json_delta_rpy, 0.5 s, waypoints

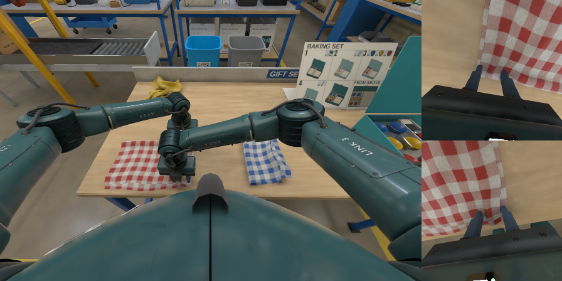R 349 105 14, 0 2 -100, -2 -100 -2, 41. L 512 103 14, 0 0 -100, 0 100 0, 41. Base. Head 0 52. Camera 104 -1 545, 62 0 -78, 0 -100 0

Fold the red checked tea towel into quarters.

{"right": {"position": {"x": 0.0, "y": 8.0, "z": -3.0}, "rotation": {"roll": 0.6, "pitch": 0.0, "yaw": 0.0}, "grip": 0.28}, "left": {"position": {"x": -0.5, "y": 9.6, "z": -4.0}, "rotation": {"roll": 0.5, "pitch": 0.3, "yaw": -0.1}, "grip": 0.28}, "base": {"forward": 0.0, "left": 0.1, "turn_left": 0.0}, "head": {"pan": -0.2, "tilt": 0.0}}
